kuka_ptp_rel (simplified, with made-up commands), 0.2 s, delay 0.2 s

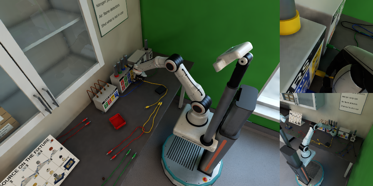R joints 10 39 89 -50 44 106, 758 -184 867, 34 19 -92, -1 -98 -21, 0, tips 25 58 152, 27 76 155, 9 62 95, -14 58 85, -30 58 76. Torso joints 508. Base. Camera -8 830 2049, 40 -55 -73, -85 -52 -7

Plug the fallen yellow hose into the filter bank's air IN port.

PTP_REL {A1 -0.01, A2 0.10, A3 -0.13, A4 0.01, A5 0.04, A6 -0.04}
SET_middle({middle_x 0.0, middle_y 1.0, middle_z -1.4})
SET_ring({ring_x 0.5, ring_y 1.3, ring_z -0.4})
SET_little({little_x -0.1, little_y 0.3, little_z -1.1})
